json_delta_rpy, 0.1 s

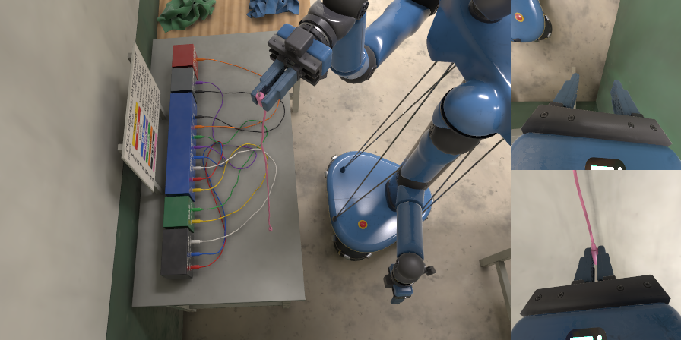R 540 307 1787, 66 74 -11, -75 66 0, 11. L 160 538 941, 0 20 -98, 1 98 20, 60. Base. Camera 532 662 2343, 4 -38 -92, -100 4 -6

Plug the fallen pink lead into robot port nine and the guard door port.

{"right": {"grip": 0.00}}
